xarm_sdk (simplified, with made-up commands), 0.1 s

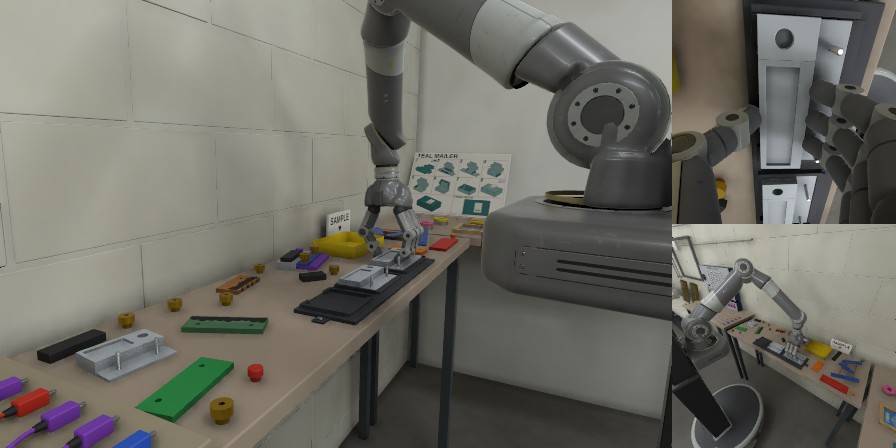R 503 -317 838, -8 -1 -100, -99 -10 8, 41, tips 0 -34 175, 30 31 178, 0 31 178, -30 31 178. Base. Camera 27 648 1085, 54 -82 -17, -84 -55 1
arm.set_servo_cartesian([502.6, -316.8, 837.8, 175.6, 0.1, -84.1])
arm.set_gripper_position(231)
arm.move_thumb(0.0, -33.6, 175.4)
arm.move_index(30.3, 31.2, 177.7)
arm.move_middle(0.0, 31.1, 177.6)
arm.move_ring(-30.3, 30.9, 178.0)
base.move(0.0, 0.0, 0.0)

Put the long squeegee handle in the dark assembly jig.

arm.set_servo_cartesian([501.1, -315.9, 837.3, 177.2, -0.3, -84.1])
arm.set_gripper_position(149)
arm.move_thumb(0.0, -16.5, 170.4)
arm.move_index(30.3, 22.2, 175.2)
arm.move_middle(0.0, 21.4, 175.9)
arm.move_ring(-30.3, 19.9, 175.2)
